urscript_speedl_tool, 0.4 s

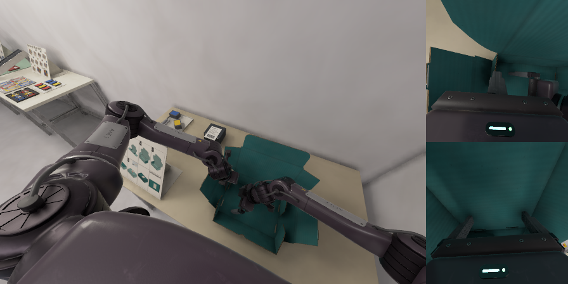R 124 730 252, -38 91 18, -43 0 -90, 110. L 84 649 330, 30 91 29, 89 -15 -43, 0. Base. Head 26 49. Camera 748, 0 75 66, 100 0 0

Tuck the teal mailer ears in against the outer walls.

speedl(in_tool([-0.004, 0.000, -0.028, -0.01, -0.01, 0.00]), a=5) # right
rq_move(37) # right
speedl(in_tool([-0.016, -0.001, 0.013, 0.01, 0.04, 0.01]), a=5) # left
rq_move(255) # left
set_base([0.000, 0.000, 0.002])
set_head([0.00, 0.00])
